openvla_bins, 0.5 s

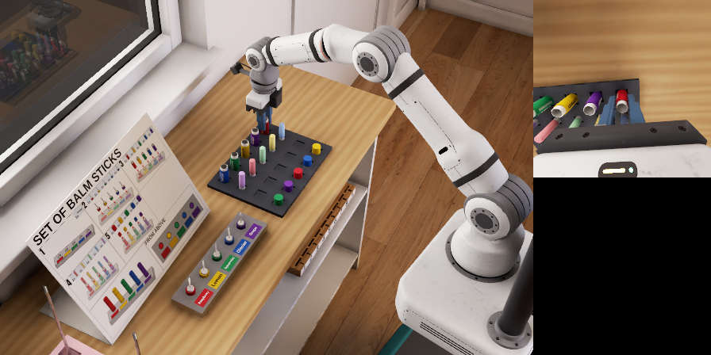R -5 -148 1960, 1 70 72, 49 -63 61, 21. Camera 2148, 0 -70 -72

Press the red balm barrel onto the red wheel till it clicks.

120 107 71 128 128 128 0
